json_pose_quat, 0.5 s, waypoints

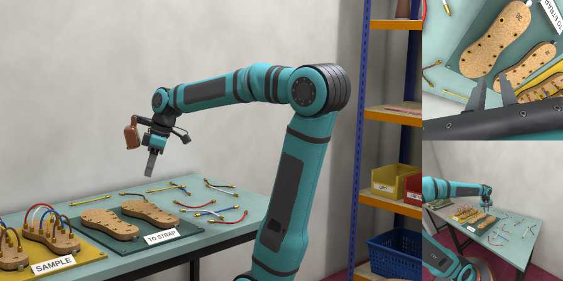R 479 97 160, 14 25 -96, -83 55 2, 24. Camera -980 1003 627, 77 -61 -21, -62 -79 1
{"arm": {"position": [0.479, 0.097, 0.160], "rotation": [0.122, -0.467, 0.872, 0.078], "gripper": 0.024}}

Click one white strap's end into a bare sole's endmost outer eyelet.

{"arm": {"position": [0.469, -0.046, 0.048], "rotation": [0.376, -0.456, 0.774, 0.225]}}
